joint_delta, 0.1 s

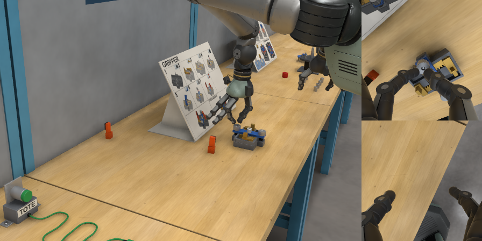R joints 108 40 -124 124 -72 -22 -73, 501 -248 145, 35 -18 -92, -44 -90 0, 89, tips 0 -54 146, 23 103 129, 0 53 147, -23 102 129. L joints 101 25 -123 108 -61 0 -103, 474 130 80, 1 2 -100, -6 -100 -2, 6, tips 0 12 145, 23 -101 130, 0 -12 147, -23 -101 130. Torso joints 831. Base. Camera -632 969 619, 81 -45 -37, -47 -88 4

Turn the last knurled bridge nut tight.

R499500500500500500500501t500500500i500499500m500500500r500500500 L470514541496462485778499t500500500i500498498m500500500r500498498 B500500500
